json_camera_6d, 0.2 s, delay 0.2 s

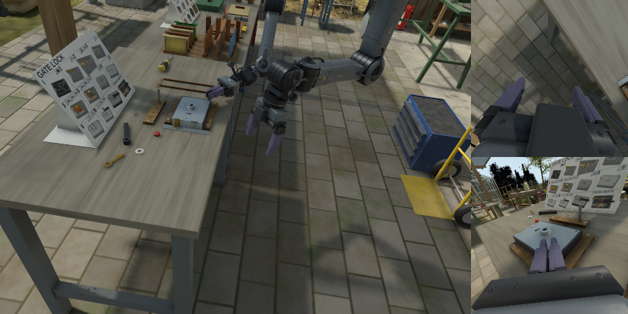R -109 -263 1381, -79 47 -39, -61 -56 57, 8. L 76 -49 975, -24 80 55, -54 -58 61, 94. Base. Camera 761, 10 -76 -64
{"right": {"position": [-0.109, -0.263, 1.381], "rotation": [-0.048, -0.686, -0.726, -0.610, -0.555, 0.565], "gripper": 0.008}, "left": {"position": [0.076, -0.049, 0.975], "rotation": [-0.809, 0.148, -0.569, -0.536, -0.585, 0.609], "gripper": 0.094}, "base": [0.000, 0.000, 0.000]}

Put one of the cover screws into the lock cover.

{"right": {"position": [-0.108, -0.262, 1.379], "rotation": [-0.050, -0.684, -0.728, -0.610, -0.556, 0.565], "gripper": 0.000}, "left": {"position": [0.076, -0.049, 0.975], "rotation": [-0.809, 0.148, -0.569, -0.536, -0.585, 0.609], "gripper": 0.094}, "base": [0.000, 0.000, 0.000]}
